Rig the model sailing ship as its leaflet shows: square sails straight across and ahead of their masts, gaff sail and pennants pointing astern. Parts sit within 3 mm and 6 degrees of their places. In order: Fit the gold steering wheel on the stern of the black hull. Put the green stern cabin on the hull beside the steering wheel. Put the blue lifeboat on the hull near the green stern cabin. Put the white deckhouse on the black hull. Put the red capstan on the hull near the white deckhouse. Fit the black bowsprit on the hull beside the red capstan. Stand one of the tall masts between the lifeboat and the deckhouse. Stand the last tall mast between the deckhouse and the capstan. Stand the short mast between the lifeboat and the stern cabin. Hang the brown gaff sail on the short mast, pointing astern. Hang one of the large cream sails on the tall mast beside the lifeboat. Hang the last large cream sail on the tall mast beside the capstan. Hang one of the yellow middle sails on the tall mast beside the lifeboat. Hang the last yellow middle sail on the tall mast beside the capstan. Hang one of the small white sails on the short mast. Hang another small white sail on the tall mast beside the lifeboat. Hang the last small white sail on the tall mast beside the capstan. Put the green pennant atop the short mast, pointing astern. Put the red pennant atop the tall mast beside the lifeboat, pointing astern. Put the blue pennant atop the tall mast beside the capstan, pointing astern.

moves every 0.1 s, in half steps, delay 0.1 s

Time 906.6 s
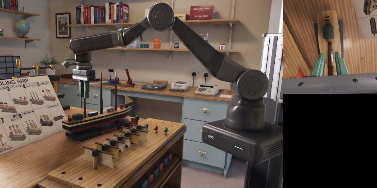C511 R436556518500600500423500564022e520468492

R503462499
R503446499
R503434499500500500514
R503420499
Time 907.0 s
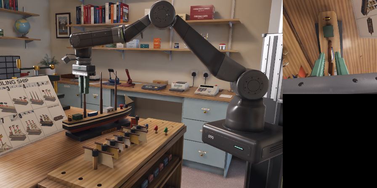C511 R436549518500600500423500564022e522465492

R510412501502498501500
R542430507506490495500
R577462513511482491500
R597500517513478491500
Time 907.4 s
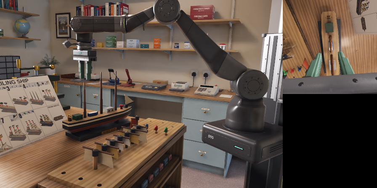C511 R439533519501600502421499561036e526459491

R605524520513476491500
R605538520516476490500
R603540519516476490500
R603540517515476492500
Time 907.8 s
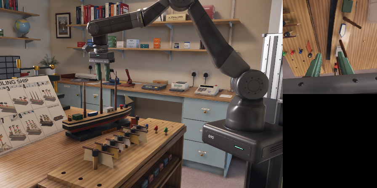C511 R460537523506599513412499547036e539446490

R603540519516476495500
R599542518516476495500
R593550516516478495500
R581566517516478495500
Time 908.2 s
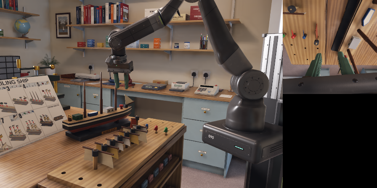C511 R481546527507596526405499530036e550438489

R565578514516478496500
R543584509516478496500
R525580506515480498500
R513570504511484499500
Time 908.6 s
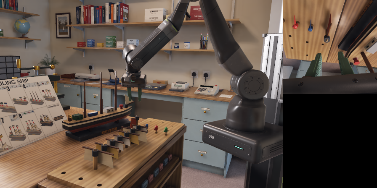C511 R495562530505592538401500514036e549439488

R508556502508488500500
R506540502506492500500
R504526499504494499500
R503512499502496501500
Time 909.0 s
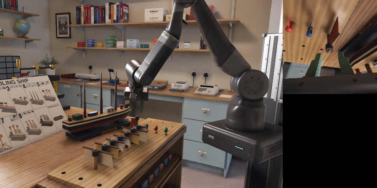C511 R497575531502590544400500504036e541445489

hold
hold
R501514509500504500500
R502530515500506500500
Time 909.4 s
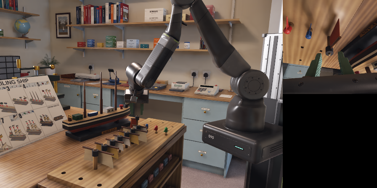C511 R497576531501589545400500502036e540446489

R501534517
R504528514502502501500
R503518509
R503508505
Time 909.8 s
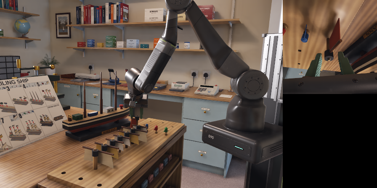C511 R497583534503589545400500505036e535450492

R502502501
hold
hold
R502498501500500500476
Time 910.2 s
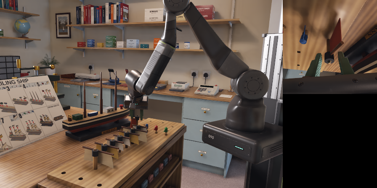C511 R497585535503589546400500506036e534451493

hold
hold
hold
R501498498499500502500
R501498498
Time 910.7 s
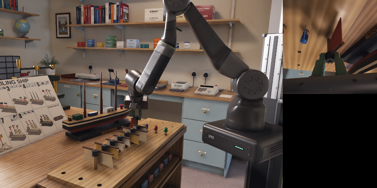C511 R497585535503589545400500506019e534451493

hold
R501498498500500500504
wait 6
R501488498
R501478498
R501472498
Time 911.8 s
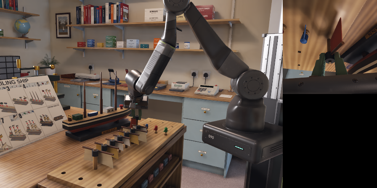C511 R497584535503589545400500506019e534451493

R501470498
R499460497
R497448497500502500500
R481438494500504500500
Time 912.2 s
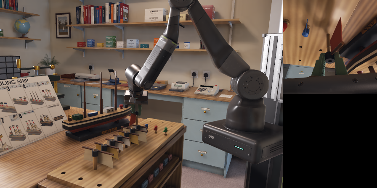C511 R496577535502589545400500506019e539447491

R463430491500506500500
R448428486500508500500
R436428482500508500500
R429430480500508500500
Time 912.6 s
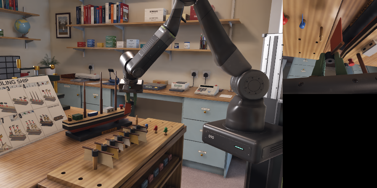C511 R489563533504589545400499510019e544442488

R425432479500506500500
R425432479500506500500
R425432479500508500500
R425434479499508502500
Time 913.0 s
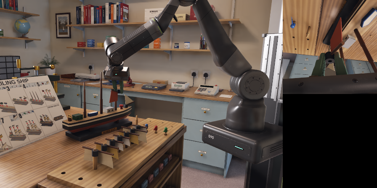C511 R473548529506589544401500515019e542444485

R425434479499508502500
R426434481501508503500
R426434481502508501500
R425438479500506500500
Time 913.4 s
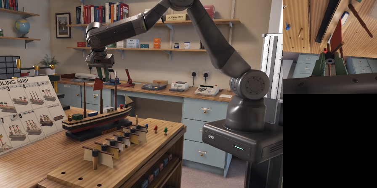C511 R454533524509589544402499522019e533452483

R425446479499506502500
R434474484499506502500
R449506488500506500500
R473532494
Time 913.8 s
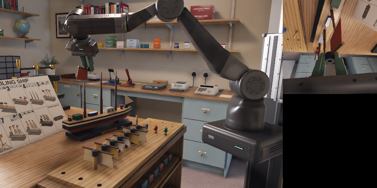C511 R440524520510590543403499526019e524461481

R493542496
R503536499
R504524499
R502512501
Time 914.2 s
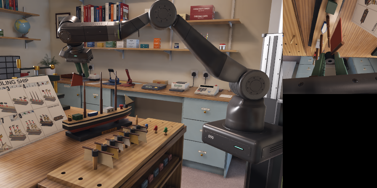C511 R436532519511590543404499527019e520467481

hold
hold
R504498499
hold
hold
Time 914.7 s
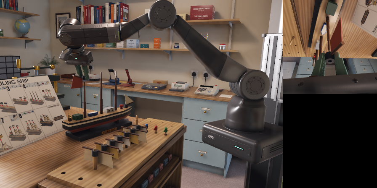C511 R436534519511590543404499527019e519467481

R503504499501500503500
R504512499
R504516499
R504518499
R503528499
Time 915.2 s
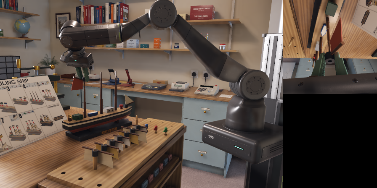C511 R436536519510589543404498527019e520467481

R503538499
R503556499
R503566499
R503566499
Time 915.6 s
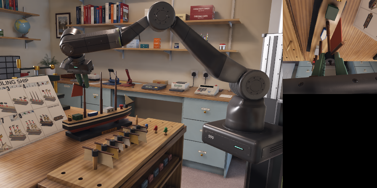C511 R436545519511589543404498527019e518469481

R503556499
R504542499
R504528501
R502518501
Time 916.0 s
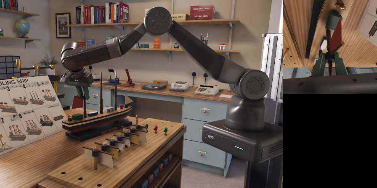C511 R436558519511589544404498527019e516473481

R503512499
R503506499
hold
hold
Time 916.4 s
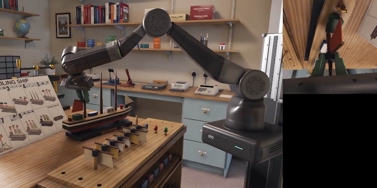C511 R436561519511589544404498527019e515475481

hold
R503498499500500500516
hold
hold
hold
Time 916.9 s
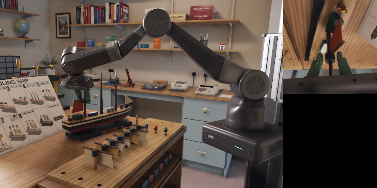C511 R436561519511589544404498527035e515475481

R504494501
R504482501
R502466501
R503452499
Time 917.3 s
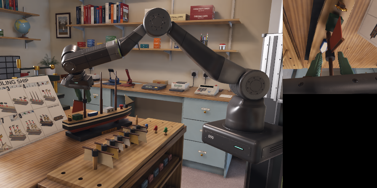C511 R436559519511589544404498527035e515474481

R503442499
R503426499
R503414499500500500503
R504408499500494500500
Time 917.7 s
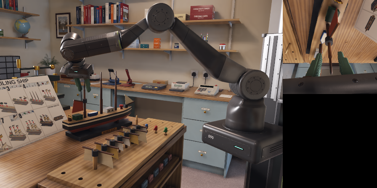C511 R436545519510589543404498527035e518470481

R506410494500486500500
R515438473500476500500
R526470451500470500500
R530496444500470500500
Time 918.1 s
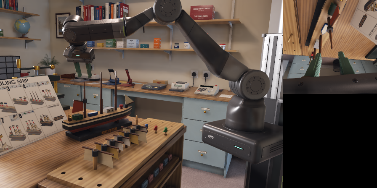C511 R438530515505590544401498514038e524462479

R531508449500472500500
R526514458500478500500
R519508466500482500500
R512504483
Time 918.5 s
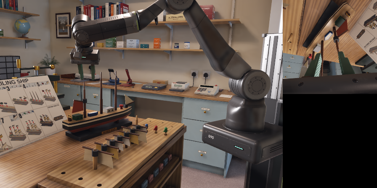C511 R443532505497589545400498496038e532453475

R506500494
hold
hold
hold
B499500500
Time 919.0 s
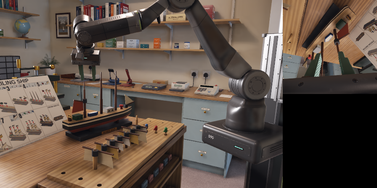C511 R444532504496589545400498493038e534451474

B492499500
B478497499
B463494499
B451492498
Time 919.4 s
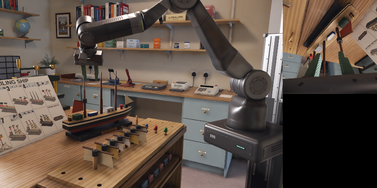C511 R448533508496589545400499493038e537451476

B444491498
R501500498 B443492498
B448492499
B457493499
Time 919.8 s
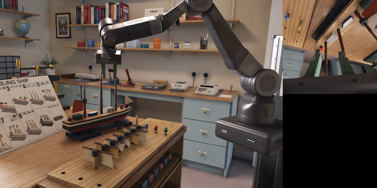C511 R466532525496590544400498494038e554451492

B470495499
B486498499
hold
hold
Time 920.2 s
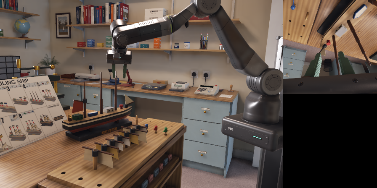C511 R474532533496590544400498494038e563451502

hold
hold
hold
hold
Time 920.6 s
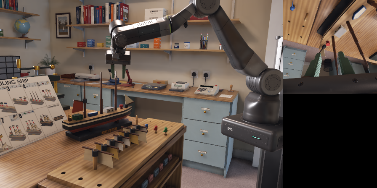C511 R473532533496589545400499494038e563451501

hold
R510508486500492500500
R517522470500482500500
R527532452500472500500
R532542443500466500500
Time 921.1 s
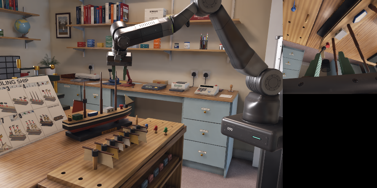C511 R475535530493589544401499488038e565450500

R533546437500464500500
R534548435500462500500
R534548435500462500500
R537548434498462499500
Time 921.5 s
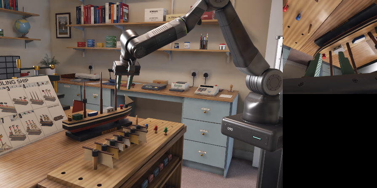C511 R481545517482589541407499462038e571446495

R537548434498462499500
R537548434500462500500
R537550434500462500500
R534550435498462499500
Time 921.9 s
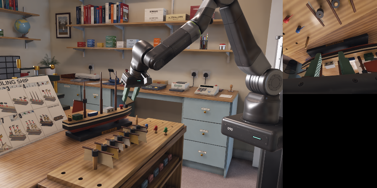C511 R490557501471589534424500435038e575444489

R533552439498462499500
R531556445501464498500
R524554455500468500500
R515548469500474500500
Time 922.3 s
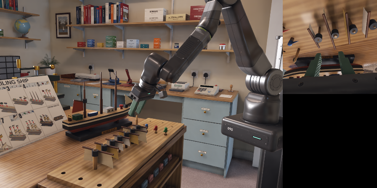C511 R495567489464590526442500419038e575445485

R511538483498482499500
R507526492498488499500
R502514499
R502504501500496500500
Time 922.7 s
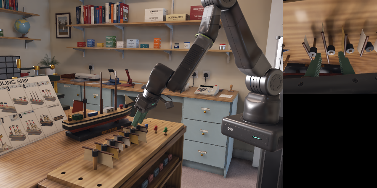C511 R498576485461590520454500411038e571448483

hold
hold
R494512505
R488528507
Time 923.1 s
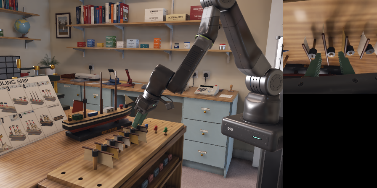C511 R498577485461590520456500410038e571449483

R485534508
R488528507
R494516507
R497508503
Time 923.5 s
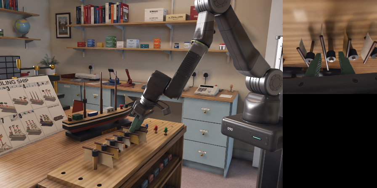C511 R494584486461590520456500410038e565454483

hold
hold
R502498499499500502480
hold
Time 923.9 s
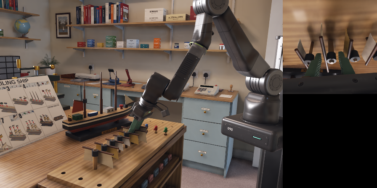C511 R494584486461590520456500410038e564454483

hold
hold
hold
hold
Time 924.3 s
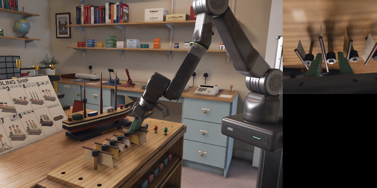C511 R494584486460590519456500410027e564454483

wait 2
R502488501
R502478501
R502472501
R502468501
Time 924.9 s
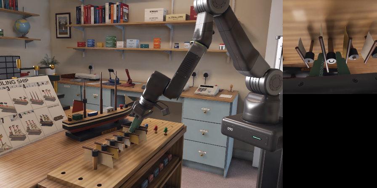C511 R494582486460590519456500410026e566453483

R503458505
R502446513500502500500
R501436532500504500500
R500430554501506498500
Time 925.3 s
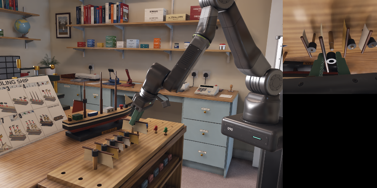C511 R494574488460590519456499410026e571448485

R499430573502506499500
R498434583502508501500
R497436587502508501500
R495436588500508500500
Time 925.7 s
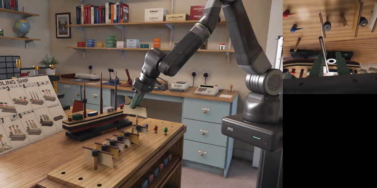C511 R493559502462590521452500412026e579440493

R485436585500508500500
R473434582502508501500
R461432574502508501500
R449430564502508501500
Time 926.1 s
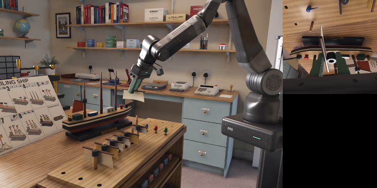C511 R489544522463590524446500416026e584436504

R438432553502508499500
R429434541502508501500
R422438531502506501500
R420442524502506501500
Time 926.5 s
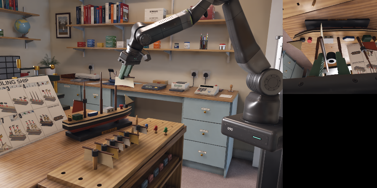C511 R477531532465590526442501419026e579438506

R421450520500506500500
R428460518500506500500
R441478516501506502500
R455496512501504502500
